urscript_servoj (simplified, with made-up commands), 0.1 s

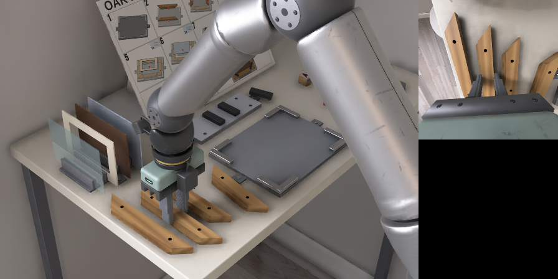R joints 0 35 0 108 0 37 -1, 536 -5 871, 0 0 -100, 1 -100 0, 25. Torso joints 522. Camera -93 570 1665, 55 -58 -60, -72 -69 0
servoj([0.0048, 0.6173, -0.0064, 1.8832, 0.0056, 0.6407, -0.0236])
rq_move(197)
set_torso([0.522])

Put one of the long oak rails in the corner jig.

servoj([0.0046, 0.6113, -0.0065, 1.8831, 0.0054, 0.6467, -0.0235])
rq_move(255)
